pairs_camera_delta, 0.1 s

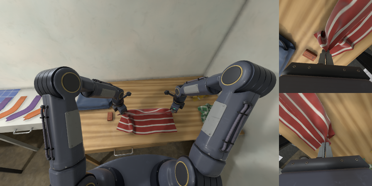R 245 129 789, -2 64 76, 53 -64 55, 3. L -131 143 790, 1 64 76, 62 60 -51, 2. Base. Head -6 49. Camera 1598, 0 -65 -76

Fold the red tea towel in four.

R: position x=+0 y=+25 z=+1 rotation rx=-0.6 ry=+0.9 rz=-0.1 grip=-1 | L: position x=+0 y=+21 z=+3 rotation rx=-0.3 ry=+0.1 rz=+1.0 grip=-2 | base forward=+0 left=+0 turn_left=+0.0
